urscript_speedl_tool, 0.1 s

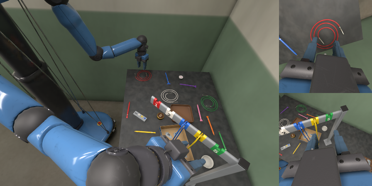R 135 371 90, 74 61 28, 50 -22 -84, 44. L 39 795 859, 4 99 -9, -81 9 59, 44. Base. Camera 913, 2 80 60, 100 -3 0

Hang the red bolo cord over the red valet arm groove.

speedl(in_tool([0.000, 0.000, 0.000, 0.00, 0.00, 0.00]), a=5) # right
rq_move(135) # right
speedl(in_tool([-0.066, 0.120, 0.068, -0.25, -0.11, 0.04]), a=5) # left
rq_move(135) # left
set_base([0.000, 0.000, 0.00])
